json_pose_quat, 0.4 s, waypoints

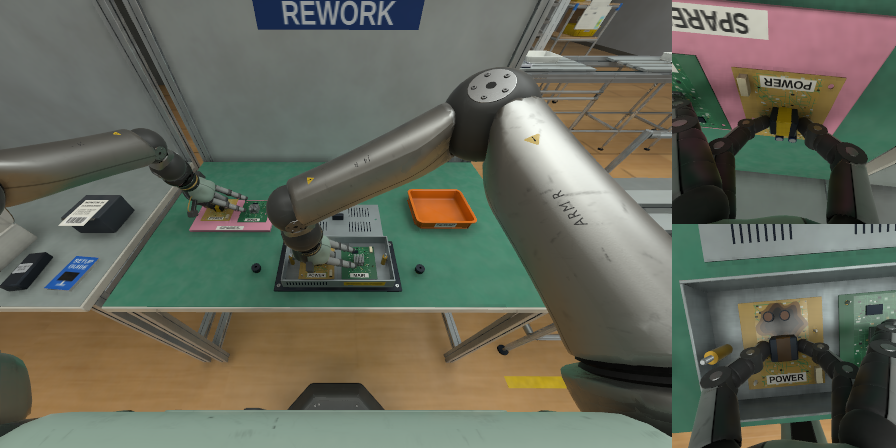R 486 56 38, 34 -5 -94, -1 -100 4, 27, tips 0 -23 145, 23 99 132, 0 21 147, -23 102 129. L 707 418 34, 35 -5 -94, 1 100 -5, 28, tips 0 23 145, 23 -99 132, 0 -22 147, -23 -99 133. Base. Head 0 48. Camera 134 2 580, 67 0 -75, 0 -100 0
{"right": {"position": [0.486, 0.056, 0.038], "rotation": [0.023, 0.985, -0.003, 0.173], "gripper": 0.027, "thumb": [0.000, -0.023, 0.145], "index": [0.023, 0.099, 0.132], "middle": [0.000, 0.021, 0.147], "ring": [-0.023, 0.102, 0.129]}, "left": {"position": [0.707, 0.418, 0.034], "rotation": [0.175, 0.001, 0.984, -0.027], "gripper": 0.028, "thumb": [0.000, 0.023, 0.145], "index": [0.023, -0.099, 0.132], "middle": [0.000, -0.022, 0.147], "ring": [-0.023, -0.099, 0.133]}, "base": [0.000, 0.000, 0.000], "head": [0.000, 0.838]}

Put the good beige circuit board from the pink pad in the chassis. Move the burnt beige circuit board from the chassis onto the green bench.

{"right": {"position": [0.486, 0.056, 0.042], "rotation": [0.025, 0.985, -0.003, 0.173], "gripper": 0.008, "thumb": [0.000, 0.007, 0.131], "index": [0.023, 0.091, 0.138], "middle": [0.000, -0.022, 0.121], "ring": [-0.023, 0.094, 0.137]}, "left": {"position": [0.707, 0.419, 0.042], "rotation": [0.175, 0.005, 0.984, -0.033], "gripper": 0.009, "thumb": [0.000, -0.003, 0.133], "index": [0.023, -0.092, 0.137], "middle": [0.000, 0.016, 0.126], "ring": [-0.023, -0.093, 0.137]}}
